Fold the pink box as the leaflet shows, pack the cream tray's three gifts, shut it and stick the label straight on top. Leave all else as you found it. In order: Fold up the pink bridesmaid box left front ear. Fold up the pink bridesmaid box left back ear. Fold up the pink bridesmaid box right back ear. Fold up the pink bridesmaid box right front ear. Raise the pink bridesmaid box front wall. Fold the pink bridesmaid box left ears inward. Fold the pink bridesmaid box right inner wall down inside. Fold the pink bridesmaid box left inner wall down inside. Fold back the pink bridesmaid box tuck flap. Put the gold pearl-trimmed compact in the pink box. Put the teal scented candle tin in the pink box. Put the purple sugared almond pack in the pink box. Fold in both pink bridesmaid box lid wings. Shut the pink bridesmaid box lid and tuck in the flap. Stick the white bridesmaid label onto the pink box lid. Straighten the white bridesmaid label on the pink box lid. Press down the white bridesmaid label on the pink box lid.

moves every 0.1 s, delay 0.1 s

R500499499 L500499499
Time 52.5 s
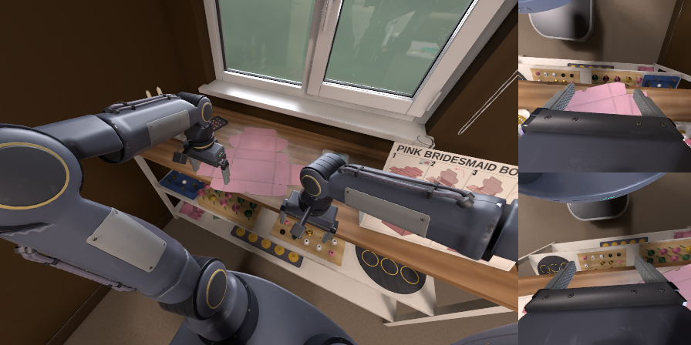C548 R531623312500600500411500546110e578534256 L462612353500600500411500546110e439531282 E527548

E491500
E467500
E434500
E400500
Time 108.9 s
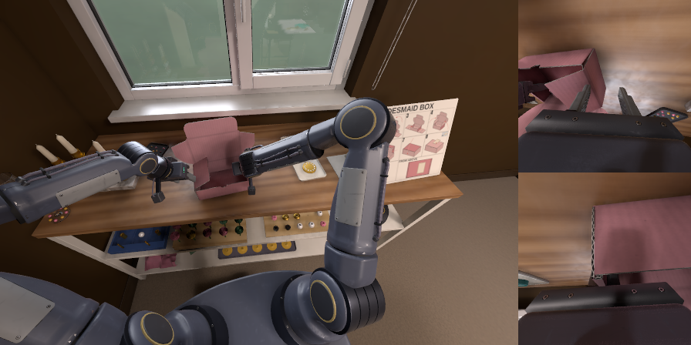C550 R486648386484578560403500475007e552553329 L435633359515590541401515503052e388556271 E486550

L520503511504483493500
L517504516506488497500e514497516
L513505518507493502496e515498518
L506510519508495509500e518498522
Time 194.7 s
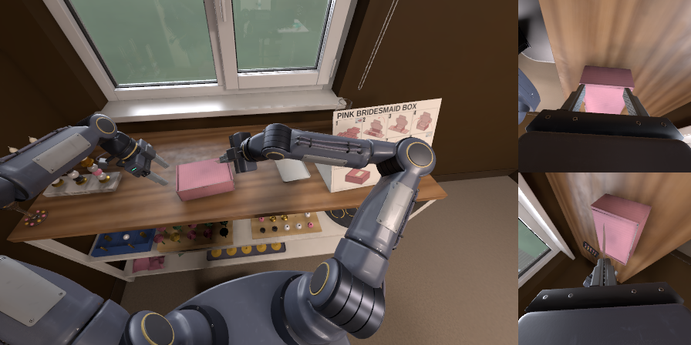C550 R470609361430563535519563425000e589580332 L419626359541591510475501597070e387560276 E486550

R460514512503497506500e471518522 L501499499
R472519510505498505500e479520516
R485515506505499503500e489514509
R493508503503499502500
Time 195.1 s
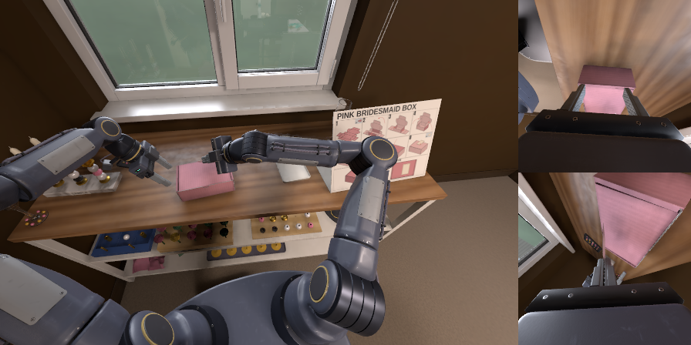C550 R452617367423555533518568429000e576587342 L421628360541591510475500597070e387561277 E486550

hold
R500500500
hold
hold
L511500506501504495482
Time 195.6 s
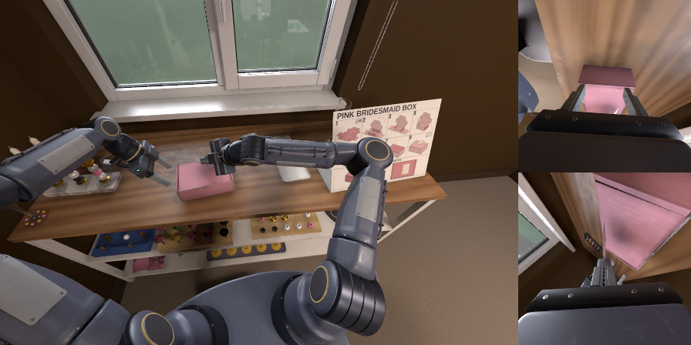C550 R451618368423554534518570430000e575589343 L421628360541591510475500597070e387561277 E486550

L522500513501507490465
L529500517501508487500
R501500499 L528500517502508487460
R504503497500498500500 L528500516502508487470
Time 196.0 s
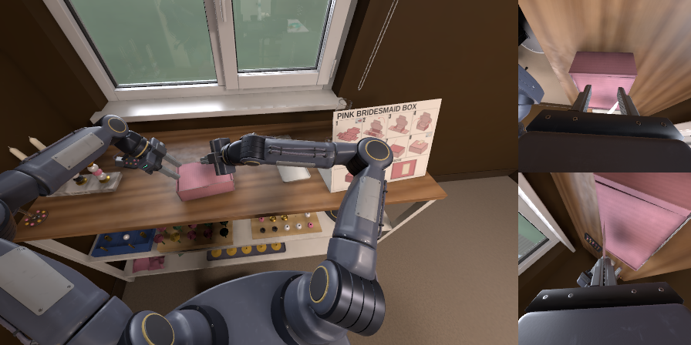C550 R451618368423554534518570430000e575589343 L430628365554584507484502599041e386567283 E486550

R507508496500497500500 L527499516502508487467
R507514495 L527499516502508487500
R504517492 L527500515502507487500
R503519491 L528505512501505492500
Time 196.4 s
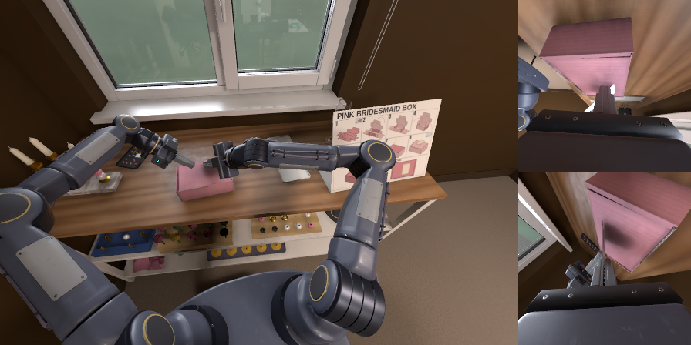C550 R453622366422554532520570431000e577591342 L441628372570572502497501600000e387577293 E486550

R503517491 L526510508
R503515492e502513502 L518512504
R501511493500499500500 L508510501
R501506496 L501506500
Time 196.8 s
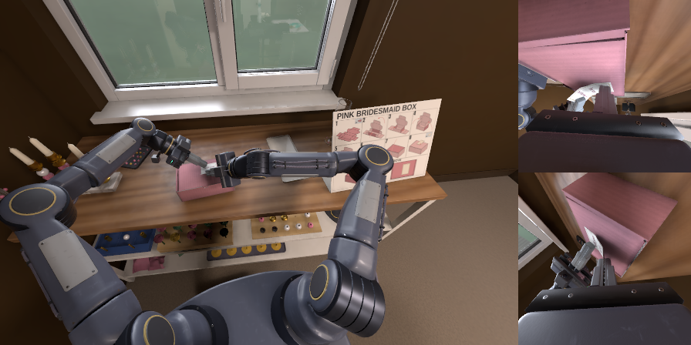C550 R454630363422554532520569431000e578596343 L450633376573568500500500600000e390583299 E486550

L500504499
hold
hold
R500499499500500500513
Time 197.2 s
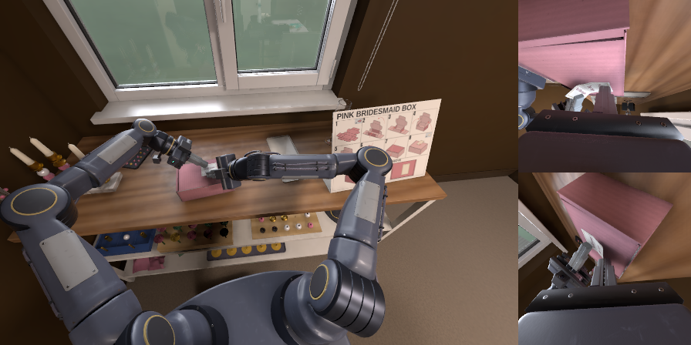C550 R454631363422554531520570431000e579597343 L450633376574568500500500600000e390584300 E486550

hold
hold
hold
hold
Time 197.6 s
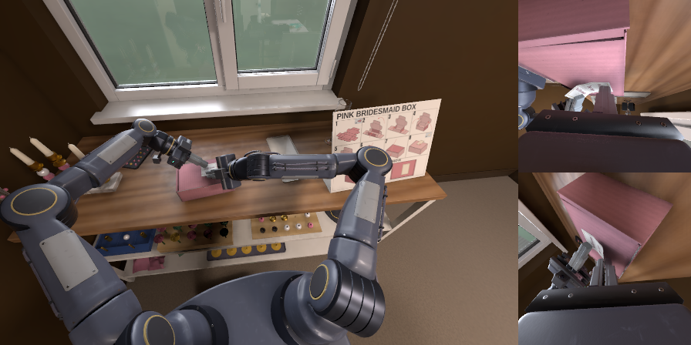C550 R454631363422554531520570431010e579597343 L450633376574568500500500600000e390584300 E486550

R500499499
R500499498
R502497492
R505495485
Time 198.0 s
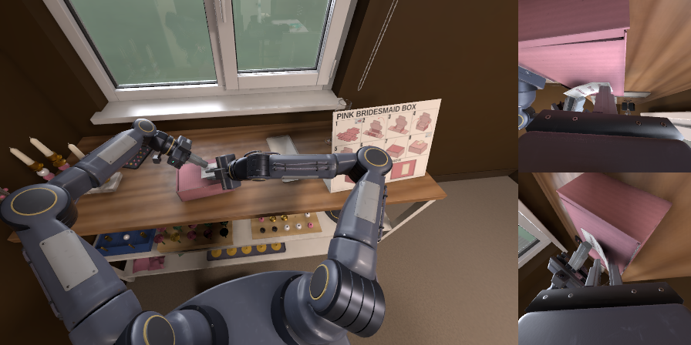C550 R454631362422554531520570431013e579597343 L450633376574568500500500600000e390584300 E486550

R506494481
R505492482500500500487
R501491494
R498492508
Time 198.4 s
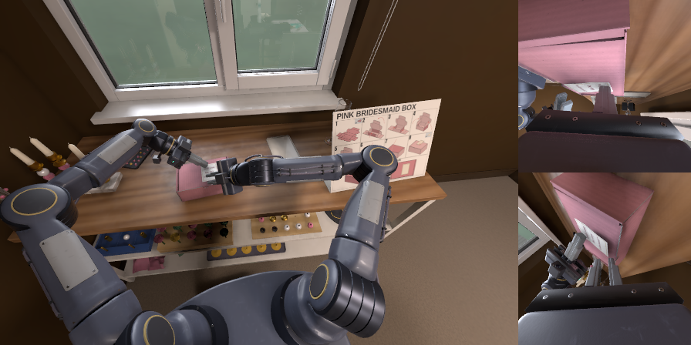C550 R456628356422554531520570431013e580595342 L450633376574568500500500600000e390584300 E486550

R495500516
R495507517e495510504
R497512512
R499513505
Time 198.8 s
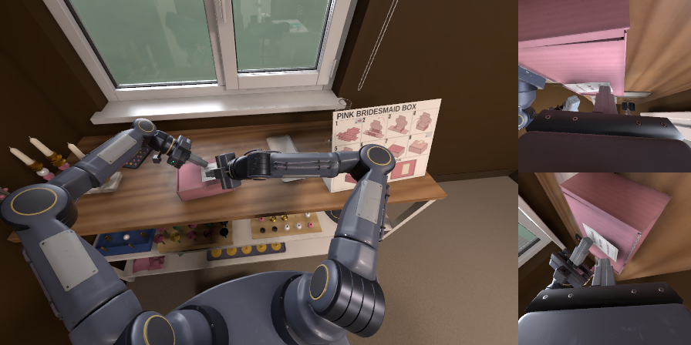C550 R455628362422554531520569431000e579595343 L450632376574568500500500600000e390583300 E486550

R500510501
R500506499
hold
hold
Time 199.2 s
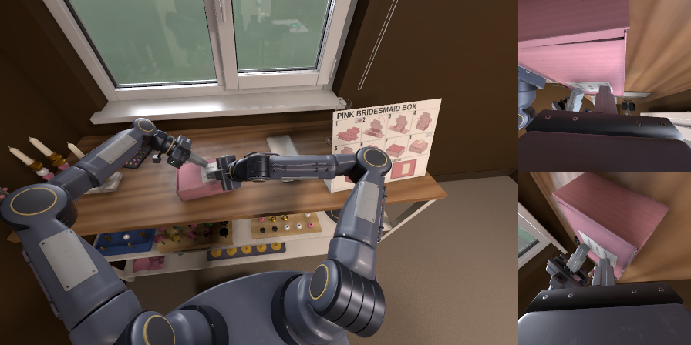C550 R454632363421553531520570431000e579598343 L450632376574568500500500600000e390583300 E486550

R500501499
hold
R500499499 L499503499
R500492499 L499496499
R502484498499500499522 L497487497
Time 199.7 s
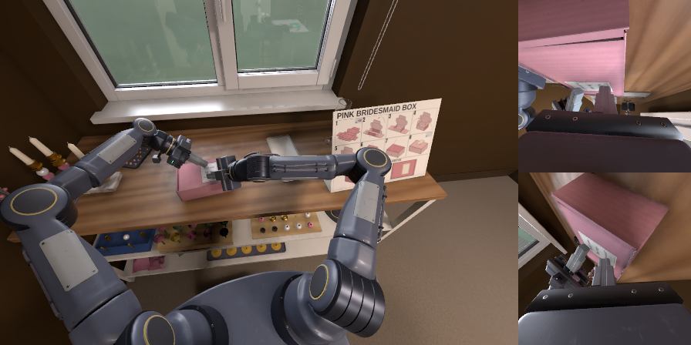C550 R454632363422554531520569431000e579598343 L450632376573568500500500600000e390583300 E486550

R512475493496502496500 L486475493
R523470488493505493535e510465486 L473471488500498502512
R532470485491506490500e515465482 L467475480500496507500e488478474
R536475486491506489537e516470480 L470481473500495512524
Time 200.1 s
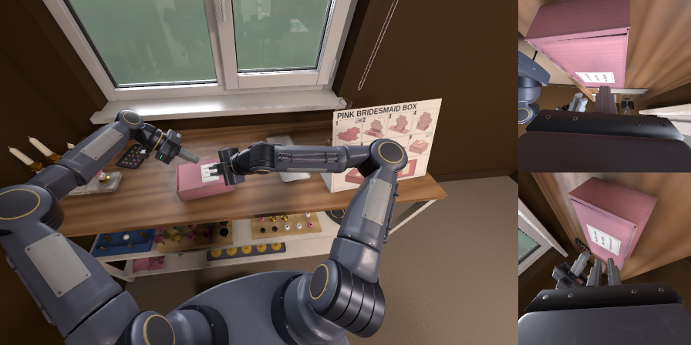C550 R461622359427561531521563425018e581588339 L443623373572570502498500600000e389579296 E486550

R539478488492506489500e516475479 L472485470500493514500
R541479488492506488521 L472486469500492515524
R541479488491506488500 L472487468500492515500
R540480489492506489500 L472487467500493516512
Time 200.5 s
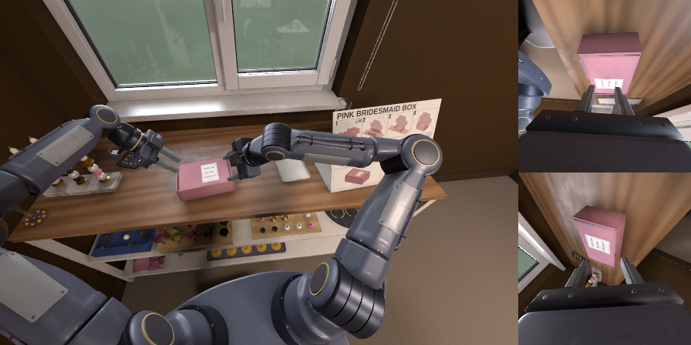C550 R477612354441576528524550417060e588576330 L430617360555583508487499599036e386565280 E486550

R526487493495504493500 L471487467500493516500
R510495497498501497500 L472487468500493515510
L472487469500492515500
R500500500 L476488473500493513500
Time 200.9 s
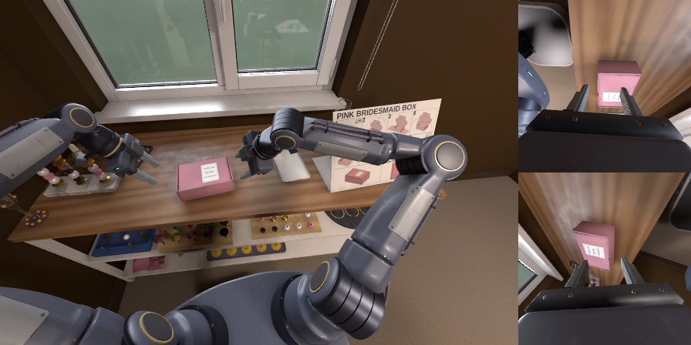C550 R486608352449582525524542413060e592570324 L418612347534593514477494597058e390550263 E486550

L484491481500496509500
L492495490500498504500
L497498496
L500499498500500501503
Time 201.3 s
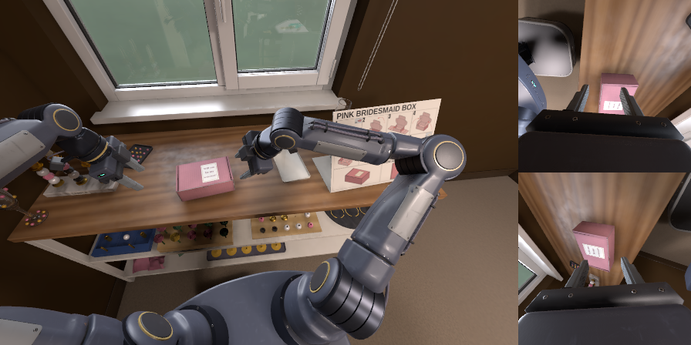C550 R486608352449582525524542413060e592570324 L412609341523596516472491596058e396543254 E486550

hold
hold
hold
hold
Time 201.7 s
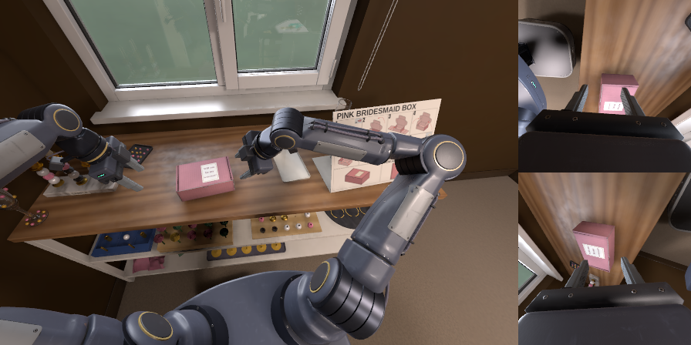C550 R486608352449582525524542413060e592570324 L412609340522596516472491596061e397543253 E486550

hold
hold
hold
hold
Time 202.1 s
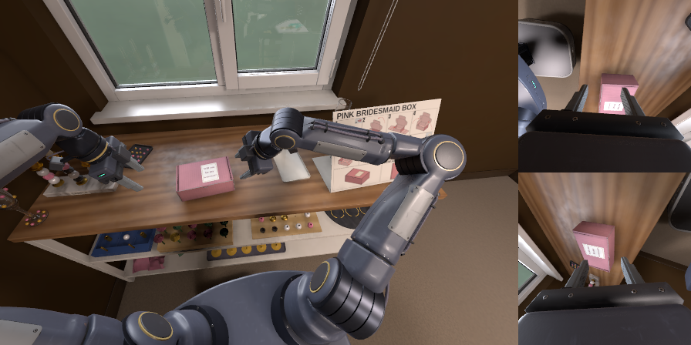C550 R486608352449582525524542413060e592570324 L412609340522596516473491596061e397543253 E486550

hold
hold
hold
hold
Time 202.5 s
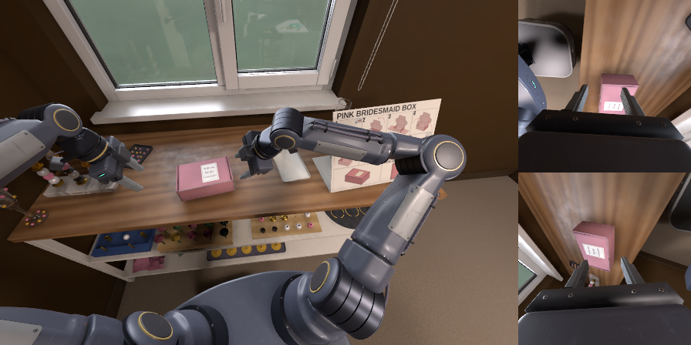C550 R486608352449582525524542413060e592570324 L412609340522596516473491596061e397543254 E486550

done
